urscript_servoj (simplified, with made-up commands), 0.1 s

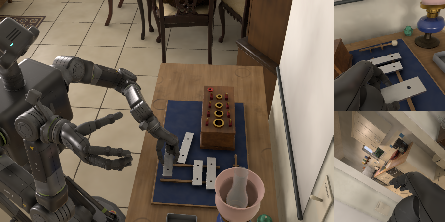R joints 75 6 -10 114 8 -97 106, 543 -138 629, 74 67 2, 67 -74 -8, 96, tips 15 -12 123, 21 106 124, 4 106 125, -13 107 122, -28 104 102. L joints 13 49 -25 126 23 -69 81, 442 221 88, 20 -43 -88, -90 -44 0, 19, tips 15 -23 124, 16 -69 125, 6 -45 63, -10 -42 56, -22 -42 51. Torso joints 301. Base. Camera 932 -575 1233, -38 62 -68, 87 48 -5
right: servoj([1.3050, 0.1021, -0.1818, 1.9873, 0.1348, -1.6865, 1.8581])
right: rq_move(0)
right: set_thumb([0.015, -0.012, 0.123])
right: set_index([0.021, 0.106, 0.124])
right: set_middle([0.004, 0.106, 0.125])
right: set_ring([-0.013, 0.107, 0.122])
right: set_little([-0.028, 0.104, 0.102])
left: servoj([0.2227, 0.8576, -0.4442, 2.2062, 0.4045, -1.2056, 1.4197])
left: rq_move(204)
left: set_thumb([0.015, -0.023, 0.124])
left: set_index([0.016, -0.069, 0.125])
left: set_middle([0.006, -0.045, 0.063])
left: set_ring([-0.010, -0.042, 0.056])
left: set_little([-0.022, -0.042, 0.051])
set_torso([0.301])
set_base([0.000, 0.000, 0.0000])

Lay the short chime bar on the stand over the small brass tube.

right: servoj([1.3022, 0.1025, -0.1819, 1.9888, 0.1346, -1.6855, 1.8582])
left: servoj([0.2750, 0.8206, -0.4264, 2.2733, 0.3361, -1.4181, 1.5557])
left: rq_move(245)
left: set_thumb([0.016, -0.038, 0.121])
left: set_index([0.017, -0.055, 0.122])
left: set_middle([0.006, -0.046, 0.063])
left: set_ring([-0.011, -0.042, 0.056])
set_base([0.000, 0.000, 0.0004])
